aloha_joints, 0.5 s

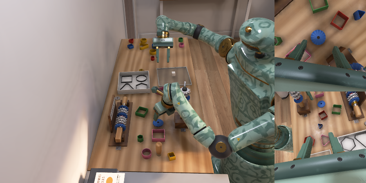R joints 42 82 -2 110 -92 106 -79, 459 -350 209, 19 62 -76, 96 -28 1, 45. L joints 79 4 -54 89 100 -121 -140, 551 -64 76, 11 -35 -93, -94 -34 2, 70. Torso joints 177. Base. Camera 818 816 937, -13 -78 -61, -97 22 -6
[1.371, 0.064, -0.937, 1.560, 1.753, -2.117, -2.442, 0.64, 0.736, 1.425, -0.027, 1.921, -1.614, 1.851, -1.383, 0.41, 0.177, 0.000, 0.000, 0.000]

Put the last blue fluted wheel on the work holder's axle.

[1.347, -0.038, -0.955, 1.418, 1.634, -2.049, -2.557, 0.64, 0.735, 1.424, -0.026, 1.920, -1.613, 1.850, -1.384, 0.41, 0.177, 0.000, 0.000, 0.000]
